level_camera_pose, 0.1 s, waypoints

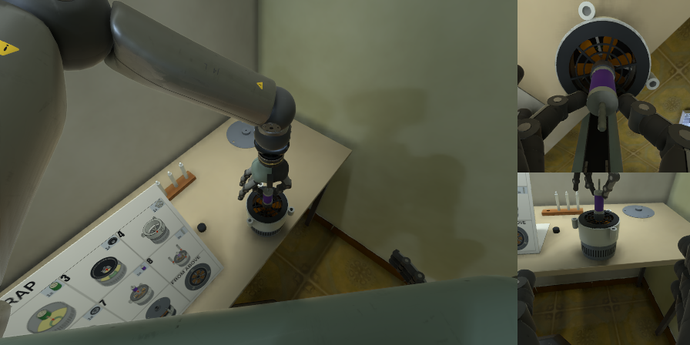R 260 549 86, -64 23 73, 73 -10 67, 126, tips 0 -75 145, 23 74 147, 0 74 147, -23 74 147. L 27 567 333, 0 100 0, 100 0 -5, 27, tips 0 22 144, 23 -78 145, 0 -22 146, -23 -78 145. Base. Camera 776, 0 82 57, 100 0 0
R565637272436523573573490567126t500500500i500500500m500500500r500500500 L507642333500600500600500495027t500500500i500500500m500500500r500500500 B500500500

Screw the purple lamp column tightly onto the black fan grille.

R565637272436523573573489567126 L507642333500600500600500496039t500508500i500488494m500493500r500488494 B500501500
